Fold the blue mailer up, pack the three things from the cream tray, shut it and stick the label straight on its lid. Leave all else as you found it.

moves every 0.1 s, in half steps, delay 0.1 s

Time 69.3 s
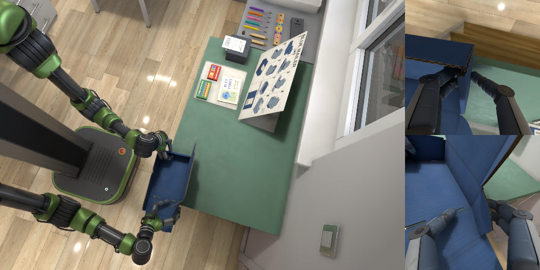C573 R473797259568549554572465440052t500462645i512531647m488531646e371763256 L469800323530594481521513597006t500503644i512480646m488480646e382771366

R422418516515536509500t500505500m500495500 Lm500505499
R441424551522530518500t500505500m500499500
R466436580526520527500t500505500
R492450605525510536500t500505500m500502500 Lt500497499
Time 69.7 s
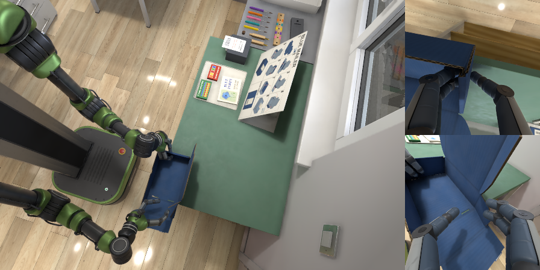C573 R462785263574551544561477425044t500469646i512532647m488527647e356769262 L469800323530594481521513597006t500503644i512480646m488480646e382771366

R513462620523502540500t500505500
R530472628519500542500t500505500
R542482631517502541500t500505500 Li500502499
R550490629517508538500t500505500
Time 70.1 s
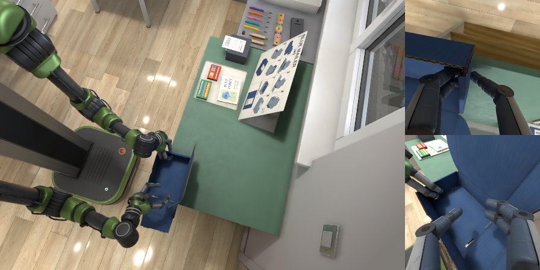C573 R465780282562561549563499422039t500475646i512532647m488529647e362768265 L469800323530594481521513597006t500503644i512480646m488480646e382770366

R557494629519514535500t500505500
R560498628518518532500t500505500
R561500626519520530500t500505500
R556502623517520529500t500505500
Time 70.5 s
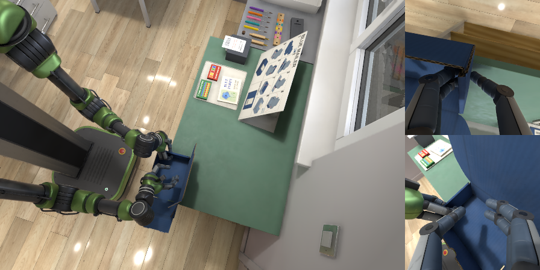C573 R474779301554567550554517418033t500481645i512532647m488529647e370765269 L469800323530594481521513597006t500503644i512480645m488480646e382771366

R551506616517518527500t500505500
R538508596513514522500t500505500
R527506570510512515500t500505500 Lt500498500
R514504542505508510500t500505500
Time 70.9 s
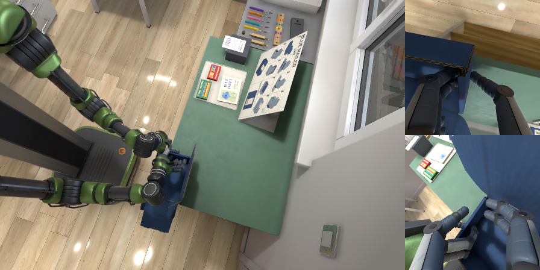C573 R481780316550570551545529416028t500486646i512532647m488529647e375762273 L469800323530594481521513597006t500503644i512480645m488479646e382771366

Rt500505500
Rt500505500
Rt500505500
R499498502t500502499i500497500m500498500
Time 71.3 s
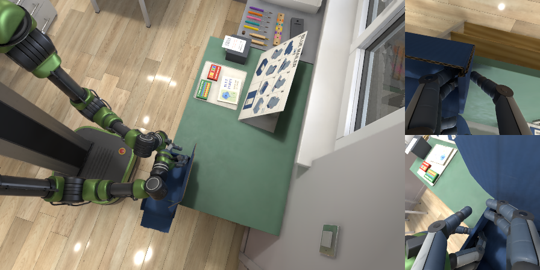C573 R482781320549571551542532415022t500491646i512532647m488529647e377761275 L469800323530594481521513597006t500503644i512480645m488479646e382771366

Rt500504498i500494499m500494499
Rt500502500i500495500m500495500
Ri500495500m500495500
Ri500496500m500496500
